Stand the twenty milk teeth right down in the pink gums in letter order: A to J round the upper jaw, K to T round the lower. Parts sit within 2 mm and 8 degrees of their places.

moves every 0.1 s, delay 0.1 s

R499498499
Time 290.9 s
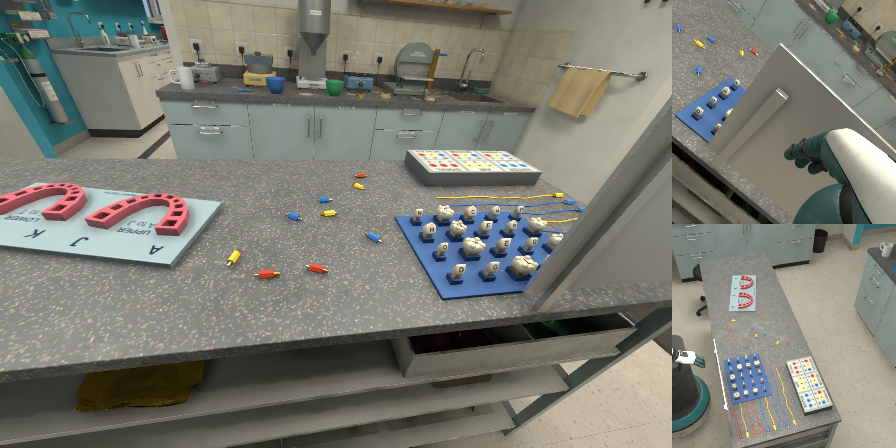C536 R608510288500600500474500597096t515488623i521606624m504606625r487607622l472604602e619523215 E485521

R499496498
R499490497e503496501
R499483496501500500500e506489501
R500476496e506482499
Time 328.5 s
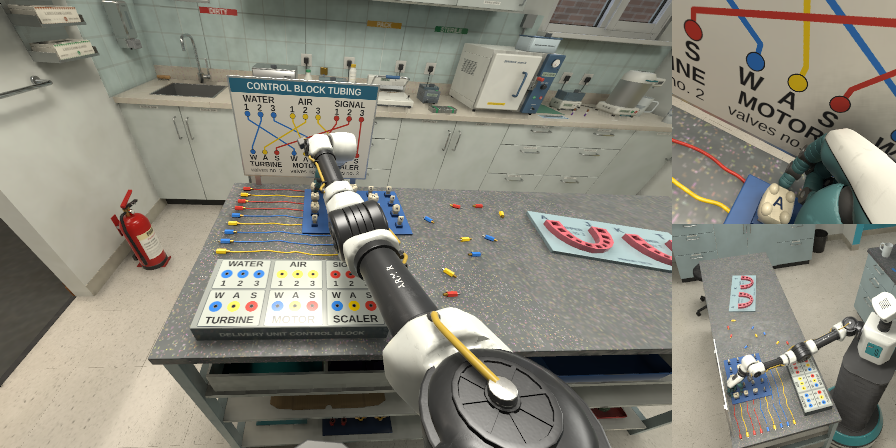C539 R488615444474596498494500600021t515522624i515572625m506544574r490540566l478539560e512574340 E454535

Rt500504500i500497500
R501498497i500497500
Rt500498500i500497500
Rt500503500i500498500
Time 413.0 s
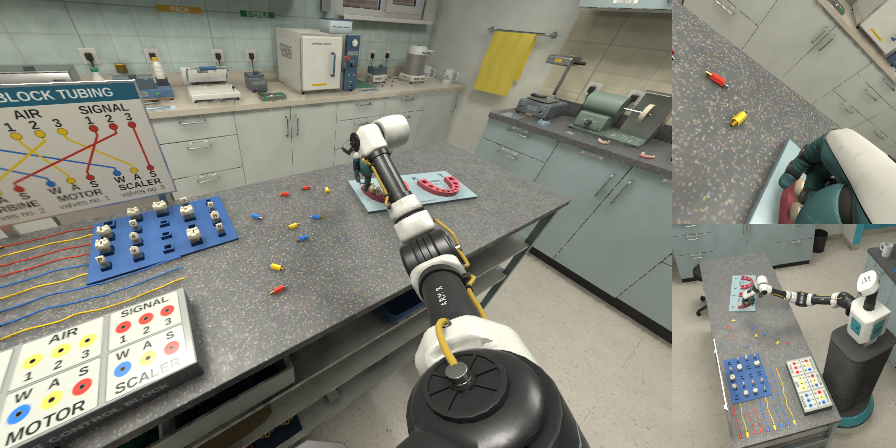C539 R522601430508600503465500594022t515521624i515573625m506544574r490541565l479539558e548587336 E454535

R447500488500508500500r500499501l500500501
R449500488500508500500
R453502489500508500500
R458502490500507499500
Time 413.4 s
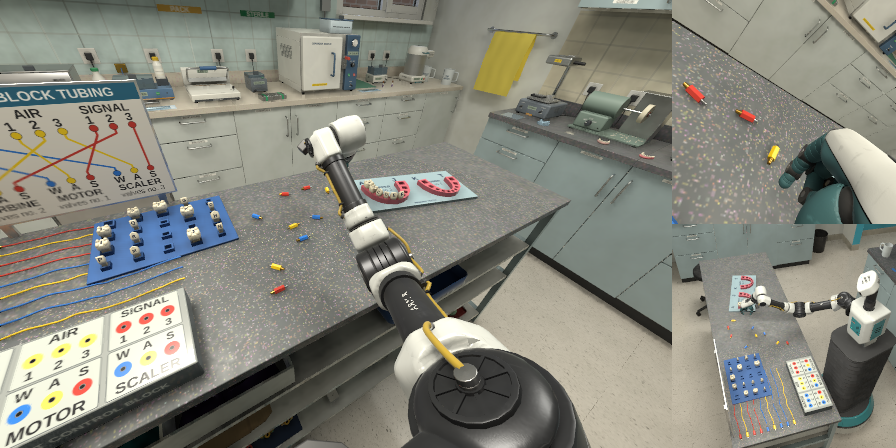C539 R499602425508600502477500597022t515521624i515573625m506544574r490540566l479539559e528593335 E454535

R466501492500505499500
R474500493500504500500
R484500495
R491499496501501500500
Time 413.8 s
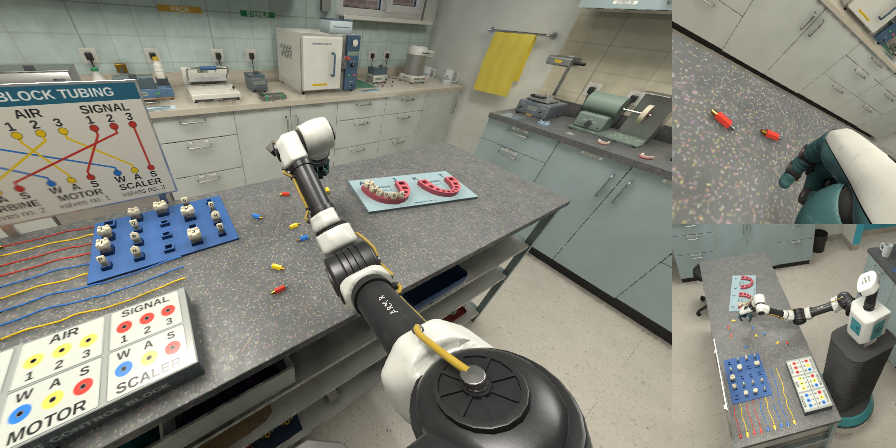C539 R486604422508600501485501599022t515521624i515573625m506544574r490540566l479539559e513594333 E454535

R497499498
hold
hold
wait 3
R500498500
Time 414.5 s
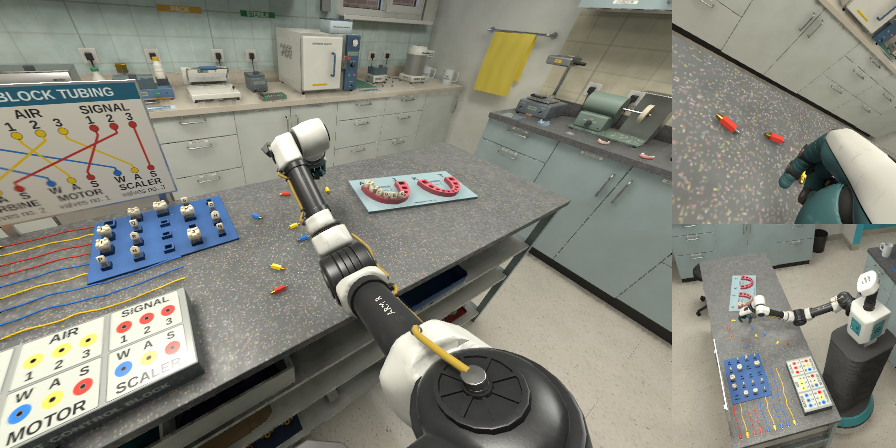C539 R484604422509600502485500599022t515521624i515573625m506544574r490540566l479539559e510594332 E454535

hold
hold
hold
B501500503
B503501514
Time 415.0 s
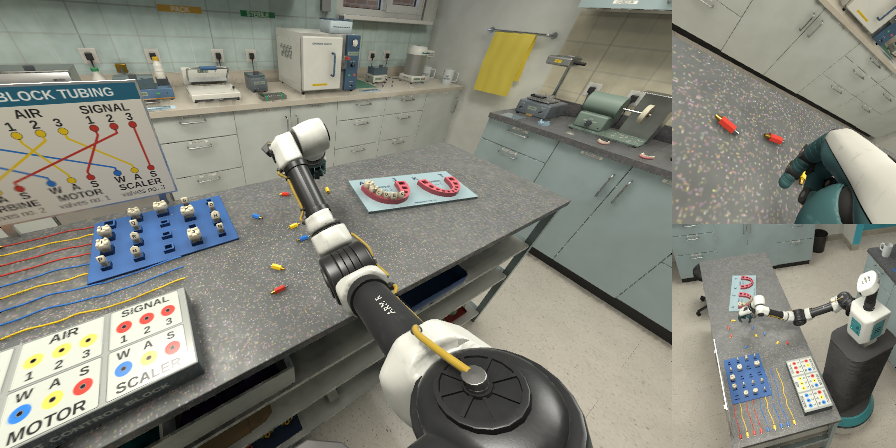C539 R484604422509600502485500599022t515521624i515573625m506544574r490540566l479539559e510594332 E454535

B506501530
B510502545
B513503557
B514503565
